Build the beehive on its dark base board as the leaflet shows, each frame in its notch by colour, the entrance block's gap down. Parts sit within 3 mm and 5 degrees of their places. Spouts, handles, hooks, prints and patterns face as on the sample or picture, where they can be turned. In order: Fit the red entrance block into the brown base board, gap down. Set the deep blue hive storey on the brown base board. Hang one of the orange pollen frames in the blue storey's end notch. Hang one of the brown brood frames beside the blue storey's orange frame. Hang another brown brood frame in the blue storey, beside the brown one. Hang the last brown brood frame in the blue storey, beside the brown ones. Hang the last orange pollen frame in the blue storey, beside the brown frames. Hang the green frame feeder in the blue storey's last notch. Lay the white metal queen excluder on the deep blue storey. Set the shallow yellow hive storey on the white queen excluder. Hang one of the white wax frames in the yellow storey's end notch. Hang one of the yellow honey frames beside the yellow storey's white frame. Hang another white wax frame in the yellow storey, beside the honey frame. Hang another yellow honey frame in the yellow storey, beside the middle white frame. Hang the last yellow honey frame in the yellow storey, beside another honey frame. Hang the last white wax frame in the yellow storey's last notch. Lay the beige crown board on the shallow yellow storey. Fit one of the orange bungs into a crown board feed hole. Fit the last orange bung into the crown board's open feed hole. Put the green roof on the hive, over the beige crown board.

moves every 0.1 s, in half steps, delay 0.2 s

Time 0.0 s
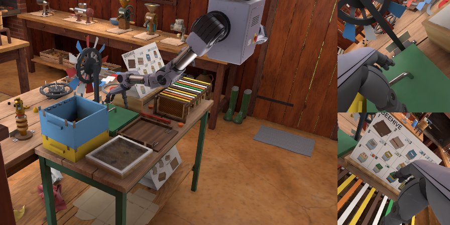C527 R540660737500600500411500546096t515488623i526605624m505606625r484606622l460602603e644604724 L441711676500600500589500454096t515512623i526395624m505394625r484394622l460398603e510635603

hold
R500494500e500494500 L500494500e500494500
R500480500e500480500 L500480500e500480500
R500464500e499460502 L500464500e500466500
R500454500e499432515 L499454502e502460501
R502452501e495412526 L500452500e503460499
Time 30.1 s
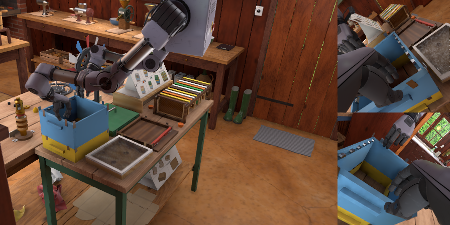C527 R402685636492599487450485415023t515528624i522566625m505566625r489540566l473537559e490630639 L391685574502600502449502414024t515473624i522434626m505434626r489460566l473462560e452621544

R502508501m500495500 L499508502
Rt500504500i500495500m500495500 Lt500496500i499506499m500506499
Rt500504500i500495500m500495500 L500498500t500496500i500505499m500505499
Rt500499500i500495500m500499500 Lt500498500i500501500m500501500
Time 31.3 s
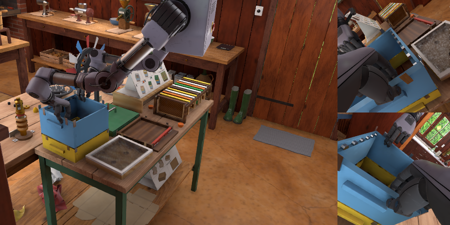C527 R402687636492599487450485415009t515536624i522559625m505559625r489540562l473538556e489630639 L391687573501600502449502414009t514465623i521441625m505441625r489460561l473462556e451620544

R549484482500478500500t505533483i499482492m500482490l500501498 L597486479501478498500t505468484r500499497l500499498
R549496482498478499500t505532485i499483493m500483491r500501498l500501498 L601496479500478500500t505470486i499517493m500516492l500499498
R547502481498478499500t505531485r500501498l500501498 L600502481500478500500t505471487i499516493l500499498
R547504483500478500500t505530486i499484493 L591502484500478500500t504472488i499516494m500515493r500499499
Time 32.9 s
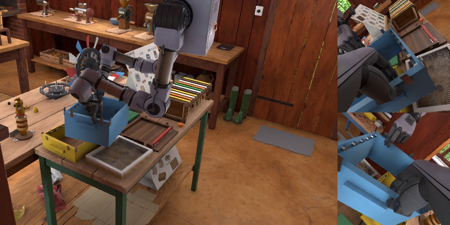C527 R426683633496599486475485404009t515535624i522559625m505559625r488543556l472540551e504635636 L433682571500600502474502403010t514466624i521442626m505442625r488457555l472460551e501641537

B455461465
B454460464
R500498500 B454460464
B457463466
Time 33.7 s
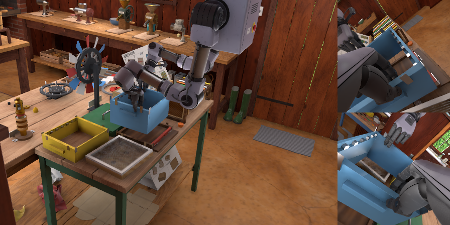C527 R483683671493599487457485411009t515535624i522559625m505559626r488543556l472540551e558635658 L477683608501600501456502410010t514466624i521442626m505442625r488457555l472460551e536641561

hold
Rt505526489
L498498499
hold
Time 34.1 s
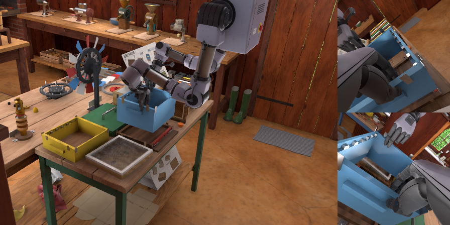C527 R489683674493599487455485412009t515535624i522559625m505559626r488543556l472540551e567635661 L482683612501600501454501411010t514466624i521442626m505442625r488457555l472460551e542641565

Rt504526489
hold
hold
R499520502 L499520502
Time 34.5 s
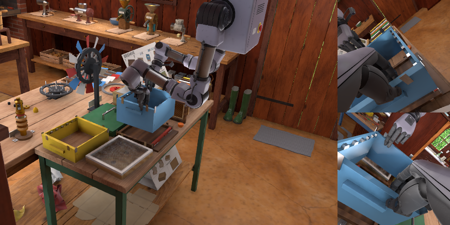C527 R489683674493599487455485412009t515535624i522559625m505559626r488543556l472540551e567635660 L482683611501600501454502411010t514466624i521442626m505442625r488457555l472460551e542641564

R501544503 L499544502
R501560503 L499560502
R499564502 L499564502
R499550502 L497550501
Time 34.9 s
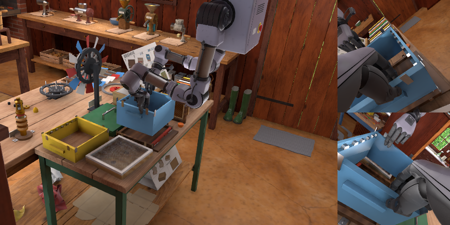C527 R489690674493599487455485412009t515535624i522559625m505559626r488543556l472540551e567635661 L482689612501600501454502411010t514466624i521442626m505442625r488457555l472460551e542641564

R500532500 L500532500
R498520499 L498520499
R500518500t503520493i499489496m500489495 L500518500t503481493i499510496m500509496
R499512502t501507498i500496499m500496498 L500512500t501493498i500504499m500503499
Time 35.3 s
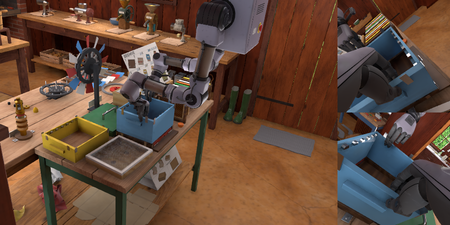C527 R489700674493599487455485412009t515535624i521559625m505559626r488543556l472540551e565634663 L482700612501600501454502411010t515466624i521442626m505442625r488457555l472460551e541640565

Rt500499500i500501500m500501500 L497504501t500501500i500499500m500499500
hold
R500500500i500501500 L500498500t500501500i500499500m500499500
Rt500499500m500501500
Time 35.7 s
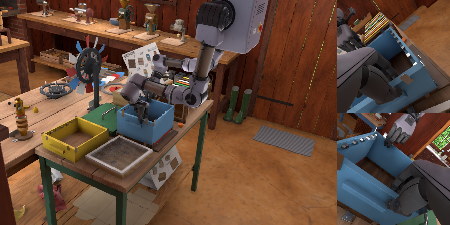C527 R489702675493599487455485412013t515533624i522560626m505560626r488543556l472540551e565634664 L482702612501600502454502411013t515468624i522440626m505440626r488457555l472460551e541640565

Rt500497500i500503500m500503500 Lt500503500i500497500m500497500
Rt500495500i500505500m500506500r500499503l500499502 Lt500505500i501494500m500495500r500501503l500501502
Rm500504500r500497506l500499504 Lt500504500r500501505l501502505
Rt500498500i500502500r500497507l500499505 Lt500501500i500497499r500501506l501502506
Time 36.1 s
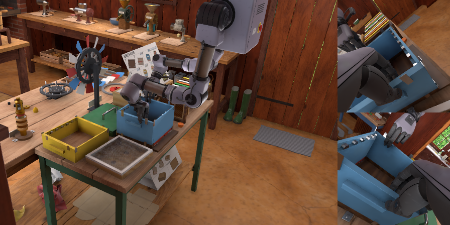C527 R489702675493599487455485412017t515531624i522563626m505563626r488543556l472540551e565634664 L482702612500600501454502411017t515470624i522438626m505438626r488457556l472460551e541640565

R500496500r500499506l500499505 L500496500m500499499r500501506
R500474500m500500499r500500504l500499504 L500476500r500501505l500500503
R505452504t500501500i500499500m500499499r500500503l500499503 L499454497l500500502
R524452523 L490434492500492500500r500501502
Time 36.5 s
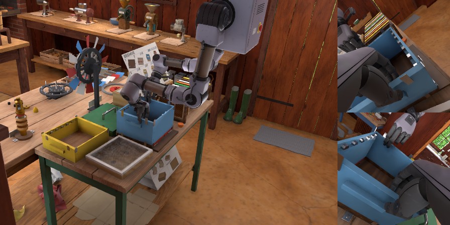C527 R489701675493599487455485412023t515528624i522566626m505566626r489540564l473538557e565634664 L482701612501600501454502411023t515472624i522434625m505435625r489459563l473462557e541640565

R544466548503500499500l500500501 L482422485503482499500
R561490562503500497500l500500501 L476428479503474499500
R570510572503500497500 L468436471503468499500
R573520575503500497500 L467444469503466499500
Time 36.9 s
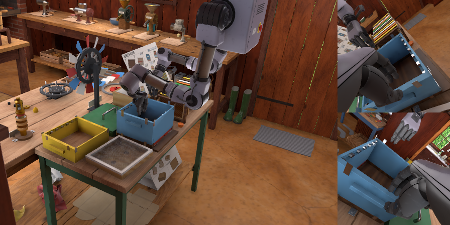C527 R496692682493599488455486412021t515529624i522565626m505565625r489540566l473538559e571636665 L479686610500600503463502407023t515472624i522434625m505434625r489460566l473462559e542641561

R572520573 L467446469503464499500
R573520575503500499500 L465444468504464501500
R575520576503500497500 L464444470504466501500
R570520572503500497500 L466444471504466499500
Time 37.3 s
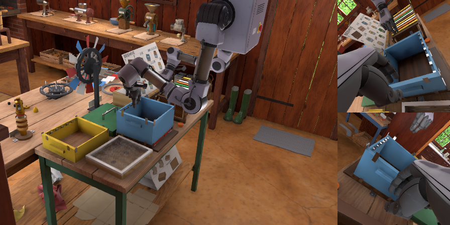C527 R512696698495599490454489412021t515529624i522565626m505565625r489540566l473538560e584637677 L472673603500600504488504401023t515472624i522434625m505434625r489460566l473462559e539640549

R567520569505500498500 L464442470504464499500
R553514553 L467446469502466501500
R537510539 L467444469502466501500
R519506519 L465444468502464501500
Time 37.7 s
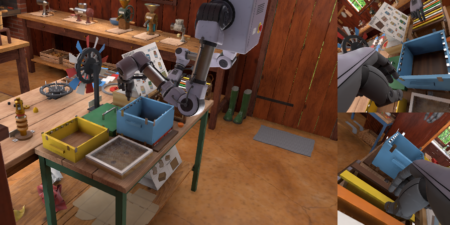C527 R527700713497600493454493411021t515529624i522565626m505565625r489540566l473538560e595635689 L464661597498600507514507401023t515472624i522434625m505434625r489460566l473462559e534637534

R504502506 L467446469502464501500
L468448471504466501500
L469450474504470499500
L476460479503476499500
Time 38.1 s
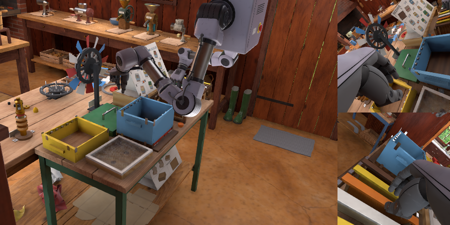C527 R530701717497600493454493411021t515529624i522565626m505565625r489540566l473538560e598633692 L457648590496600507540508409023t515472624i522434625m505434625r489460566l473462559e529631521

L483472483502482501500
L492486493500490500500
L497496497
hold
